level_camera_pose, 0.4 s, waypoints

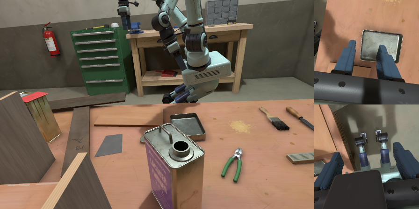R -207 34 1268, 0 100 0, 9 0 100, 94. L 108 215 818, 42 91 0, -1 0 -100, 39. Camera 520, -4 45 89, 100 8 0
R448509567500600500509500600094 L527554454542591500499500400039

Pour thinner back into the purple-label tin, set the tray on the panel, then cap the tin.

L527581454559581502502501400039
